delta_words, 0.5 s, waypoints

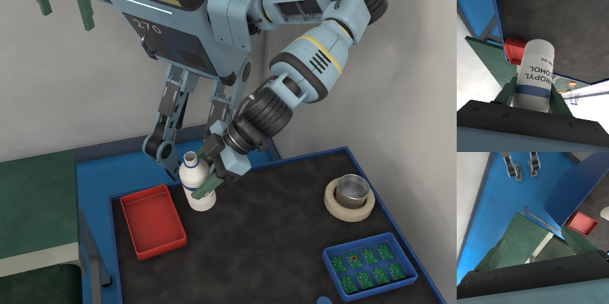R -337 472 821, 0 100 0, 87 0 -49, 110. L -68 677 545, -68 71 -19, 31 4 -95, 59. Camera 1699, 0 74 68, 100 0 0

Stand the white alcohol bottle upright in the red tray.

R right 0 tipaway 0 L left 106 down 18 near 5 tipnear 5 cw 13 tipleft 7 close 13
